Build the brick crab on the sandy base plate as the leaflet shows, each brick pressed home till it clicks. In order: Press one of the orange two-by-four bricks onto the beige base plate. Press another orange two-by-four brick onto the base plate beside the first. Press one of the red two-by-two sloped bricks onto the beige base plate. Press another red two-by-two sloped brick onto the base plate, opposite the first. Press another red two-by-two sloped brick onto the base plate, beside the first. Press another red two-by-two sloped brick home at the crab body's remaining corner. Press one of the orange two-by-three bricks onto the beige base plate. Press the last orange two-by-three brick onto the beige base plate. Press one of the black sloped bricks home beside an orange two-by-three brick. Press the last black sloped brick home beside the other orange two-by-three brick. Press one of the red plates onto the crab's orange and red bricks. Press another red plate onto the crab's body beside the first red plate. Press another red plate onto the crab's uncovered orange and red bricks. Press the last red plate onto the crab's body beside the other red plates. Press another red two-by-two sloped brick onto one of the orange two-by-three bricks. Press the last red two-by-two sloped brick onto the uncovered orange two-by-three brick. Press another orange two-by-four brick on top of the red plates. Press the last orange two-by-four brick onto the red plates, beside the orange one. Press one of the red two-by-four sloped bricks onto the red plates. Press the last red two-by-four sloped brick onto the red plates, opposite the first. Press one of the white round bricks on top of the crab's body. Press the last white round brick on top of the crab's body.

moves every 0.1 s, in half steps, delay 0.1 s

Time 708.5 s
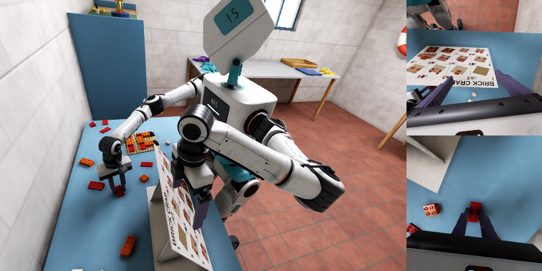C535 R425689396500600500421500438031e450613467 L501619335500600500548500412128e571578325

R492440557500504500500
R487460589501506498500
R485482611501508498500
R484496622501510498500
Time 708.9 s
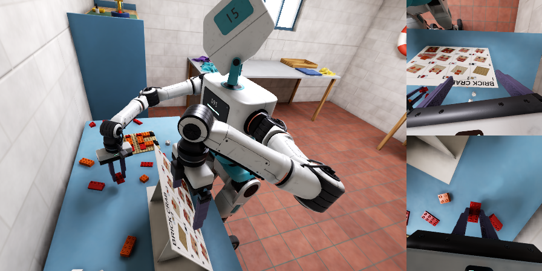C535 R422679411499600499419499441031e441611488 L501619335500600500548500412128e571578325

R485500625501512498500
R486502627501514498500
R483504626501512498500
R483502624502512499500
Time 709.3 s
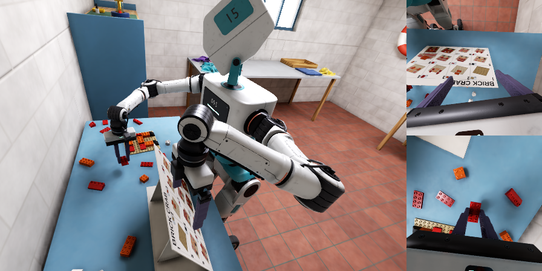C535 R419679439499600499414499449031e439611515 L501619335500600500548500412128e571578325

R485504624502512499500
R485506617501508498500
R486510606501506498500
R489520581502504499500
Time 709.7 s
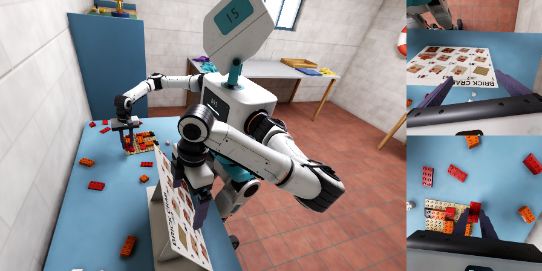C535 R415680465500600499411499455031e444610538 L501619335500600500548500412128e571578325

R493526552
R497522524
R498514507
hold
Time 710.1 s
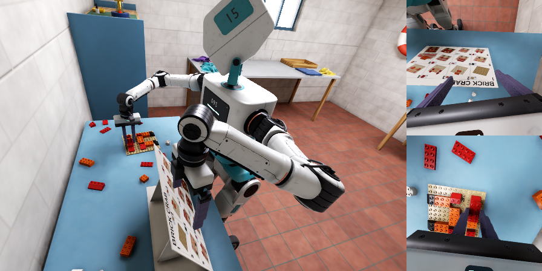C535 R414684475500600500410500456031e447610542 L501619335500600500548500412128e571578325

hold
hold
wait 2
R498508501
R496514501
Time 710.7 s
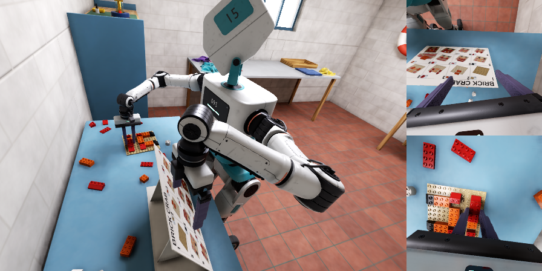C535 R414685475500600500410500456031e447610542 L501619335500600500548500412128e571578325

R499508498
R505502496
R508502498
hold
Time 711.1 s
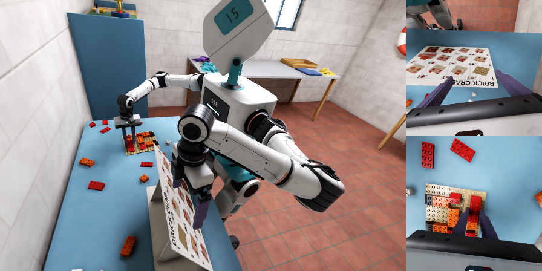C535 R414686475500600500410500456031e447611542 L501619335500600500548500412128e571578325

R497502505
R491506505
R492516502
R500526500
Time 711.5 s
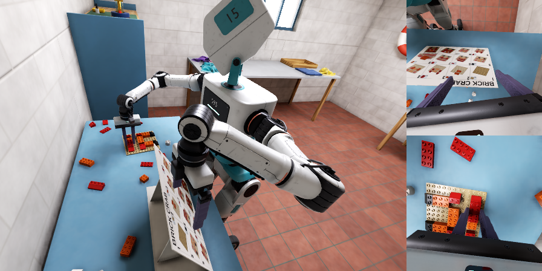C535 R413686475500600500410500456031e447611542 L501619335500600500548500412128e571578325

R502526499
R502522499
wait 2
R502510499500500500505
R500502500500500500511
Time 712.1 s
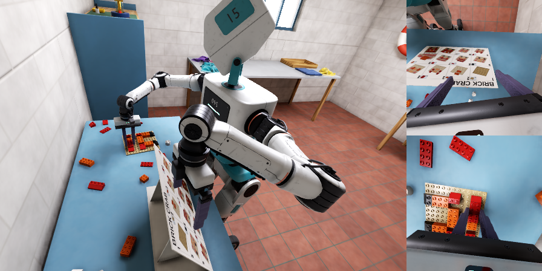C535 R413687475499600500410499456031e447611542 L502619335500600500548500412128e571578325

R500500500
hold
hold
R500496500
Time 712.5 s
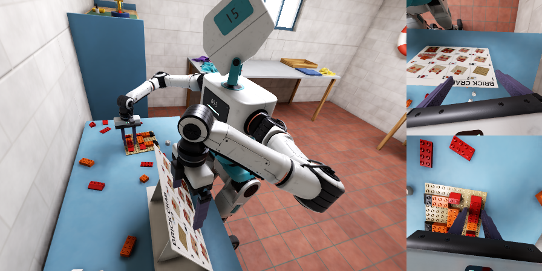C535 R413687475499600500410499456042e447611542 L501619335500600500548500412128e571578325

R501478498
R508460491500496500518
R528458469500474500500
R549466446502448499500
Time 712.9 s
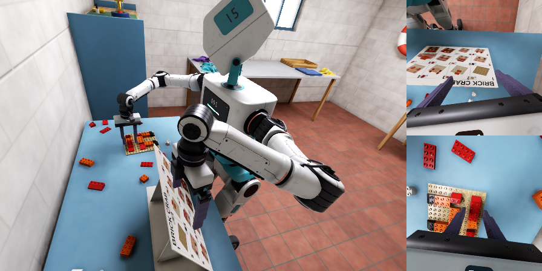C535 R415681473499600500412499453060e446609541 L501619335500600500548500412128e571578325

R554478436502430499500
R553492438499420498500
R551500441499414498500
R553502440500414500500
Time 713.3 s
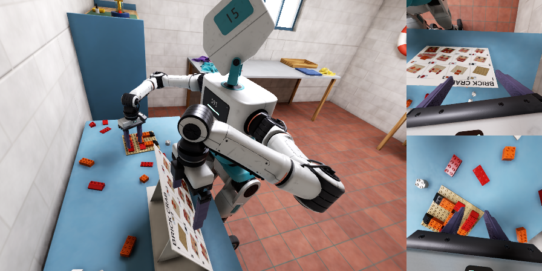C535 R427677460500600500451500413060e442610532 L501619335500600500548500412128e571578325

R556506435500420500500
R556512435500432500500
R545524449500460500500
R530534466499486498500
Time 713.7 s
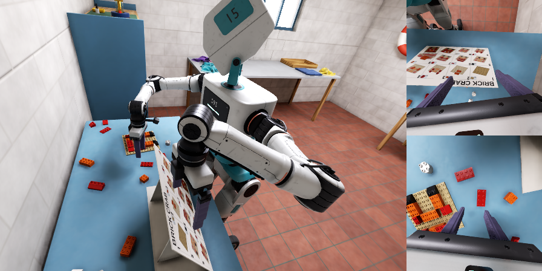C535 R439679446499600500505500400060e440613520 L501619335500600500548500412128e571578325

R516530483
R505518494
R500508500
hold
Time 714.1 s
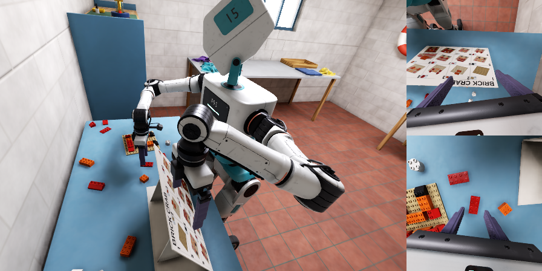C535 R442685443500600500507500400060e440615518 L501619335500600500548500412128e571578325

hold
R501516502500502500486
R501530502
R501536502500502500500
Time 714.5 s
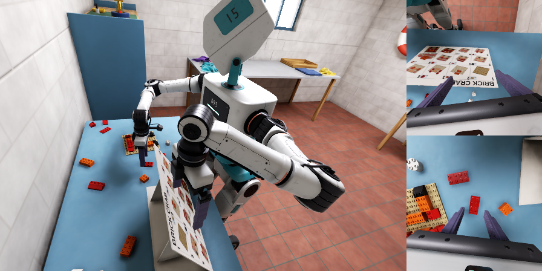C535 R442687443500600500506500400060e440617518 L501619335500600500548500412128e571578325

R498534501
R500522500
R500508500498500501460
R500502500499500502460
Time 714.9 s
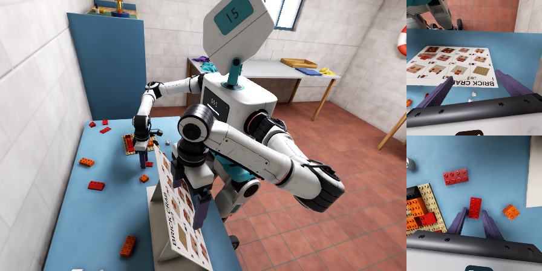C535 R442693443500600500506500400036e441619518 L501619335500600500548500412128e571578325

R500500500501500502490
R500502500500500500490
R500498500500500500490
R501478502500500500500
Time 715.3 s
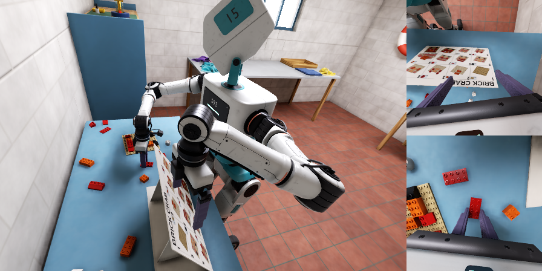C535 R442693443500600500506500400031e441619518 L501619335500600500548500412128e571578325

R499454504500502500500
R488440524500516500500
R481440549499536498500
R475460570499562498500
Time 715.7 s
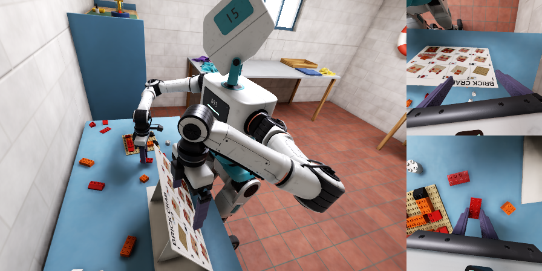C535 R440683447499600499497499400031e441613524 L501619335500600500548500412128e571578325

R471484584502582499500
R469496586502590499500
R469500586500592500500e531482574
R468504589500588500500e534478573
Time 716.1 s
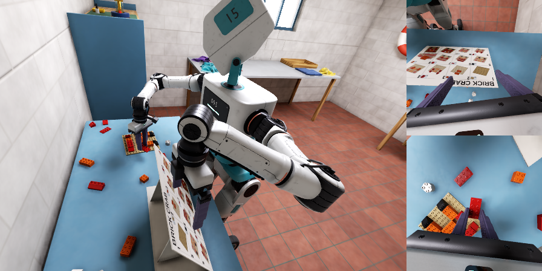C535 R434679465500600500438499421031e447610542 L501619335500600500548500412128e571578325

R467506591502576499500
R472512575502546499500
R480518552500516500500
R489518526
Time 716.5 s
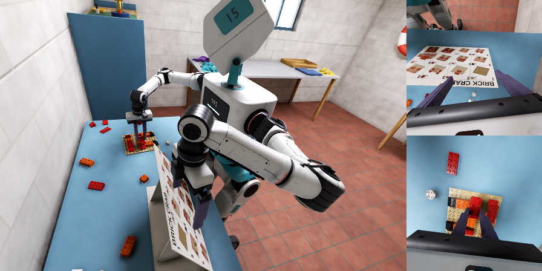C535 R427681483500600500410500457031e454607554 L501619335500600500548500412128e571578325

R496512507
hold
hold
hold
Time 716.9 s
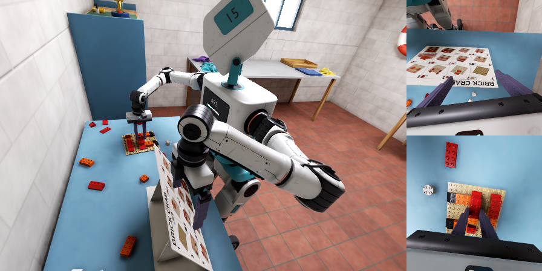C535 R427683485500600500410500457031e454607554 L501619335500600500548500412128e571578325

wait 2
R500508500
R500516500
R498518499
R498512499
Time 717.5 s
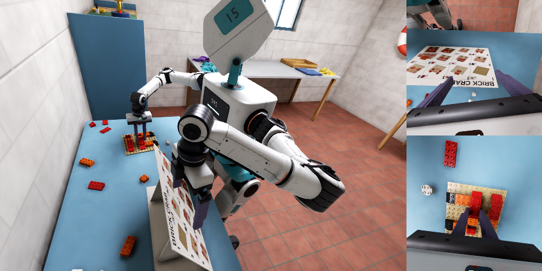C535 R426686485500600500410500457031e454608554 L501619335500600500548500412128e571578325

R501506498
R505504496
R508502498
hold
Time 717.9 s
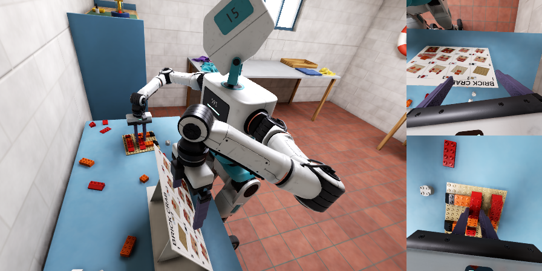C535 R427686484500600500410500457031e454608554 L501619335500600500548500412128e571578325

R497502505
R489506505
R493516504
R500526500
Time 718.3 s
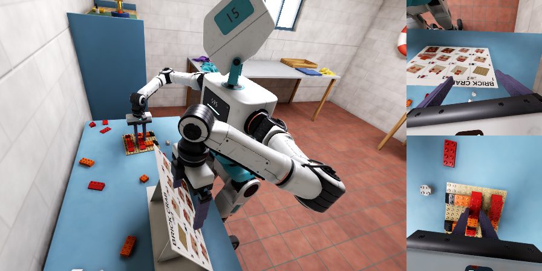C535 R426686485500600500410500457031e454608554 L502619335500600500548500412128e571578325

R502526499
hold
hold
R502512501500500500505
R501502502499500498511
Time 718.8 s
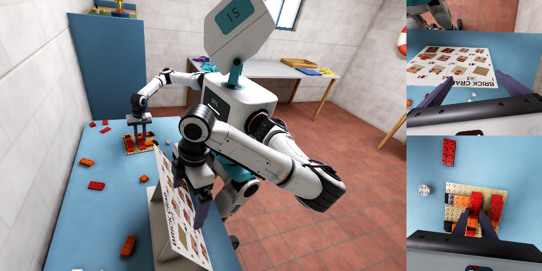C535 R426687485499600500410499457031e454608554 L502619335500600500548500412128e571578325

R500500500
R500500500500500500500
hold
R500496500
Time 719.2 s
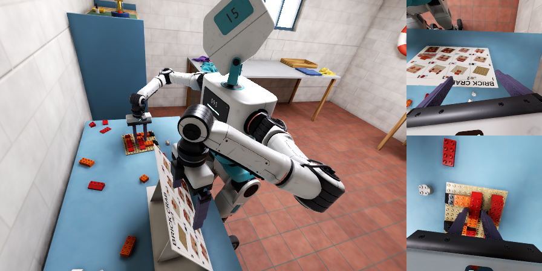C535 R426687485500600500410500457042e454608554 L501619335500600500548500412128e571578325

R498476501
R493456506500502500500
R470454532500506500500
R444462558500510500500
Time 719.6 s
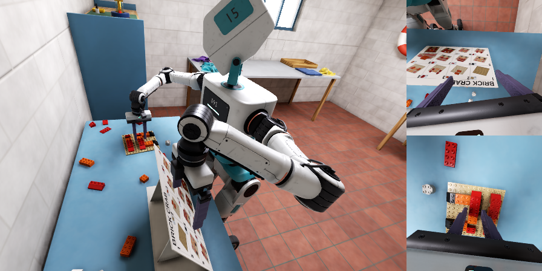C535 R425680486500600500409500458042e455606556 L501619335500600500548500412128e571578325

R429476576500516500500
R423490584500522500500
R419496585500526500500
R419498585500528500500
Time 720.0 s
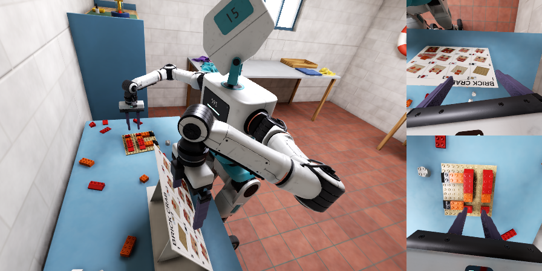C535 R409676503500600500404500471042e458603560 L501619335500600500548500412128e571578325

R418496587502528501500
R418496587502526501500
R422498580501522502500
R429498571501518502500
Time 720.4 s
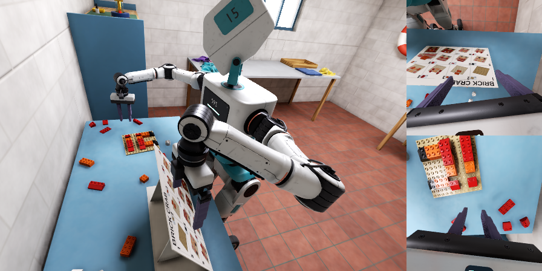C535 R391675523501600500400501492042e456603557 L501619335500600500548500412128e571578325

R447498553502512501500
R466498533502506501500e487492483
R484500515e494490493
Re500498500
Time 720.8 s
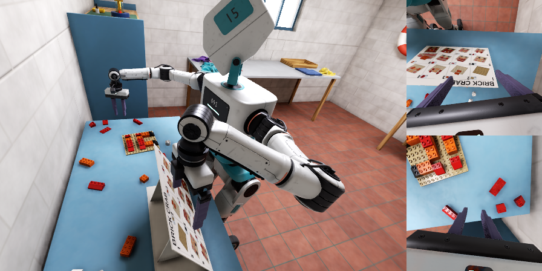C535 R381675533501600500400501500042e452603553 L501619335500600500548500412128e571578325

R499500498501500502500
hold
R500500500
B499500504
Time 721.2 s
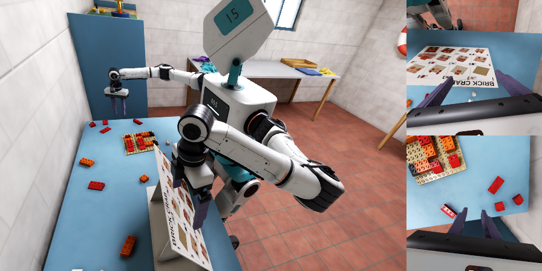C535 R381675533500600500400500500042e453603554 L501619335500600500548500412128e571578325

B497500511
B495500520
R499498498 L502500499 B494500528
B492500536
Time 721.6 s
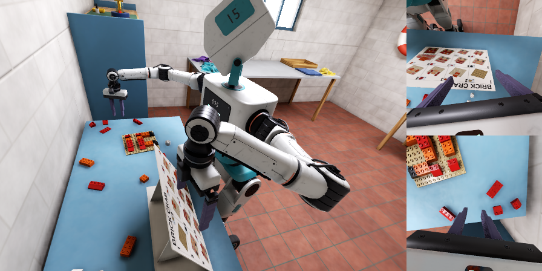C535 R379675526500600500400500495042e449603549 L508619334500600500552500414128e580578327

R500500498 L502500500 B490500543
R500500498 B488499550
L502500500 B487499556
B486499562
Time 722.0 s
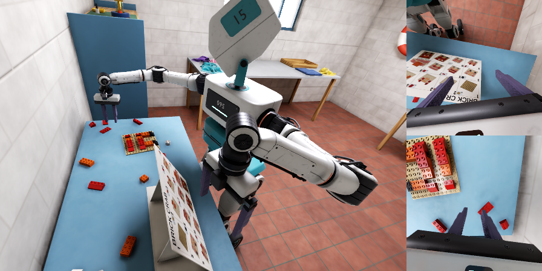C535 R375675503500600500402500481042e441603534 L531619331500600500563500422128e605578335

B485499566
R502498498 L502500500 B484499570
B484499574
R500500498 B483499577
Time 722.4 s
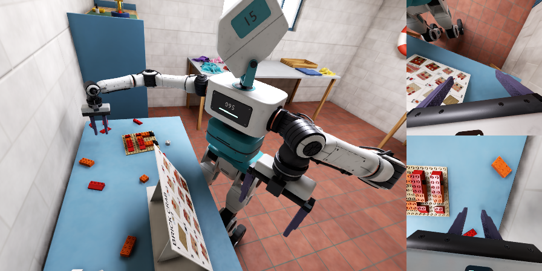C535 R376675468500600500408500461042e433603512 L564619333500600500578500438128e637578353

B482499579
B482498580
B482498580
B482499580
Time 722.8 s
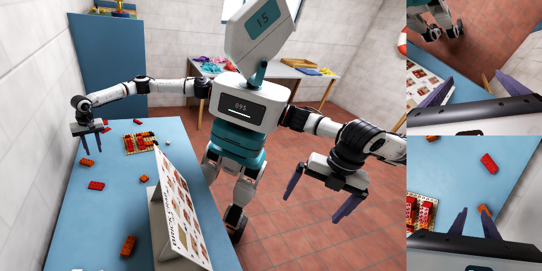C535 R386675428500600500420500439042e431603485 L602619344500600500591500459128e667578382

B482499578
B483499576
B484499572
B485499568
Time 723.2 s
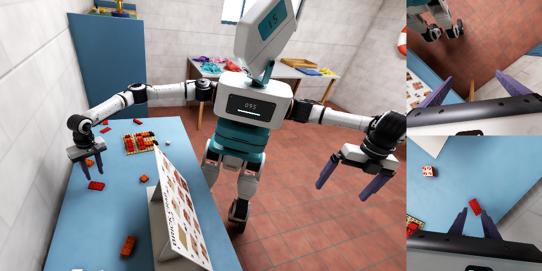C535 R405675393500600500437500422042e435603459 L635619363500600500598500482128e688578415

B486499564
R499500502 B487499559
B488499552
L499500499 B489500545
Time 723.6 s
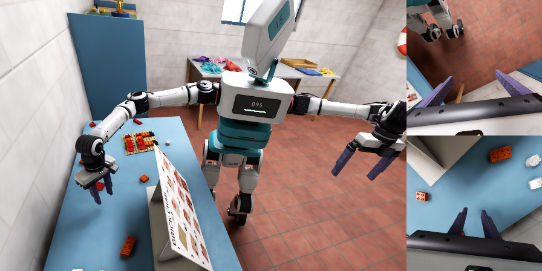C535 R425675369500600500454500411042e441603441 L657619384500600500600500501128e699578444

B491500539
R499500501 B493500532
B495500523
B497500515
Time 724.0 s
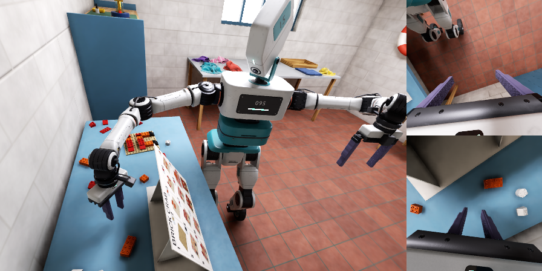C535 R439675358500600500464500407042e447603432 L668619398500600500599500512128e703578460

R498502501 L499500498 B498500507
B495500496
B486500482
R498498501 B474501467
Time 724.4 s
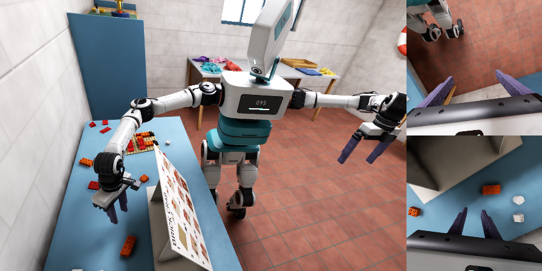C535 R440675359500600500464500407042e445603436 L668619400500600500599500513128e702578462

R495496504 L497496502 B463502453
R497498505 L497498503 B454502442
R498500504 L497500500 B449502435
B447503432
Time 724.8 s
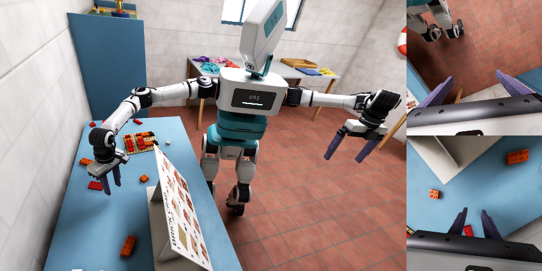C535 R419675399500600500450500413042e436603478 L651619404500600500600500497128e693578458

B448504433
B453503439
B460502448
L501500498 B469501460
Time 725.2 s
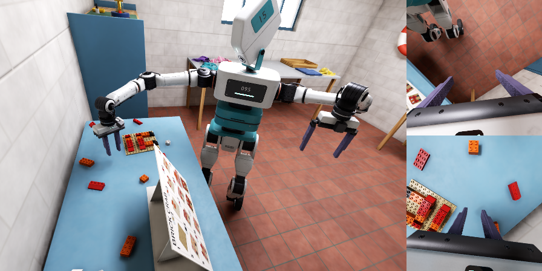C535 R402674453500600499434500425042e435603526 L631619412500600500597500478128e683578457

B481501474
R500500496 B493501489
R502502492 L502504496 B506500491
B519499479
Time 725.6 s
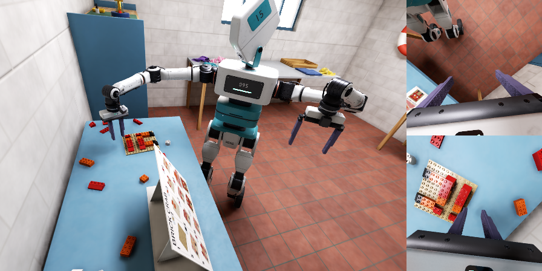C535 R399675472500600499429500429042e436603537 L624619415500600500596500471128e681578455

R497502501 B530499462
L495500497 B539498448
R497502501 B546497439
R497502501 B550497434
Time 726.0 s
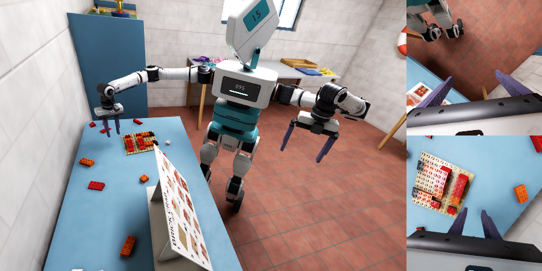C535 R387674481500600500421500439042e431603542 L603619396500600500591500459128e660578425

R499502502 L496500499 B550497433
B548497436
B543497443
L502500500 B535498453
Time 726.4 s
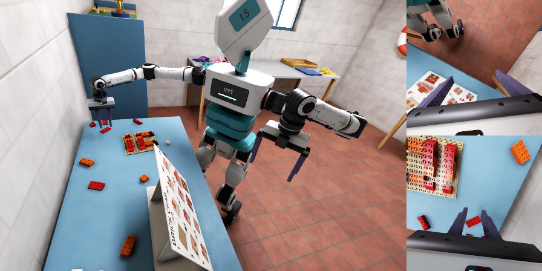C535 R370675500500600500410500457042e426603551 L564619373500600500581500441128e627578390

B524499467
R502498500 B513500482
R502496498 L506498502
R500498496
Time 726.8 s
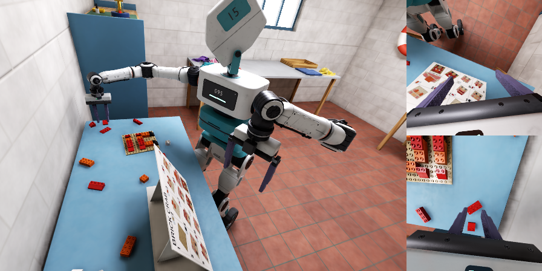C535 R364675509500600500406500465042e424603553 L546619365500600500575500434128e615578380

hold
R500500500 L500500500
hold
hold
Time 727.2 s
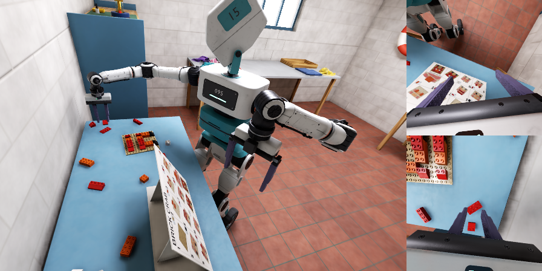C535 R364675508500600500407500464042e425603553 L547619366500600500576500435128e616578380

R500502502500512500518
R500506504500526500500
R500508504500548500500
R500510504500568500500
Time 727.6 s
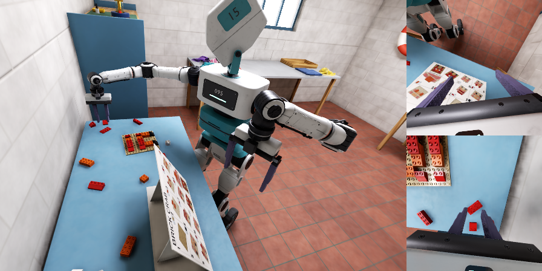C535 R364675509500600500402500479042e425603553 L547619365500600500576500435128e616578380

R498512504500578500500
R498514504500580500500
R500528504500560500500
R500540504500534500500
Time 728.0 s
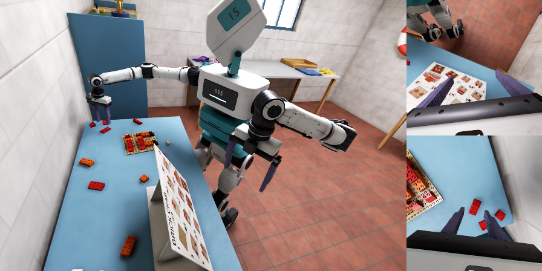C535 R364679510500600500406500535060e425605553 L547619365500600500576500435128e616578380

R500532502500516500500
R500518500
R500508500
hold
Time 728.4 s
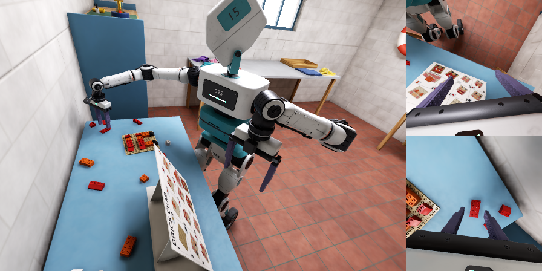C535 R364685510500600500411500546060e425606553 L547619365500600500576500435128e616578380

hold
hold
R500514502500498500486
R498530502
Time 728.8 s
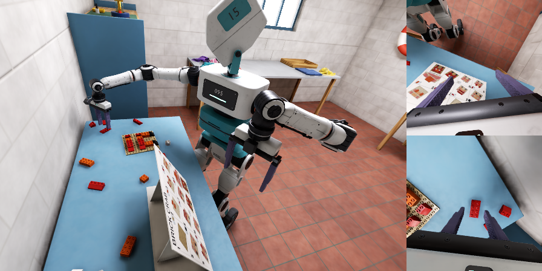C535 R364686510500600500411500545060e425607552 L547619365500600500576500435128e616578380

R498538500
R500534500
R500522500
R500508500500500502460
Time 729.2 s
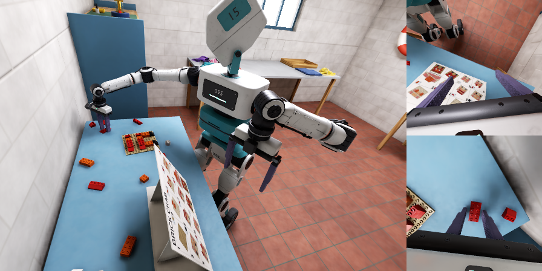C535 R364693510500600500410500545046e425609551 L547619365500600500576500435128e616578380

R500500500500500502460
R500500500500500500490
R500500500500500500490
R500496500500500500490
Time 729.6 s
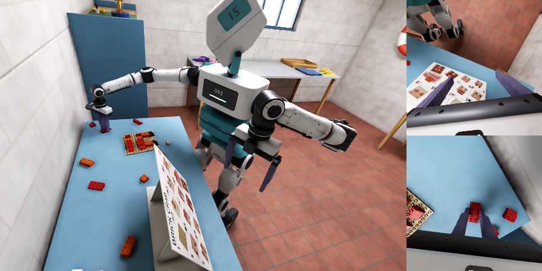C535 R364693510500600500410500544031e425609551 L547619365500600500576500435128e616578380

R500478500
R502458498500498500500
R519442491500490500500
R539438481500480500500
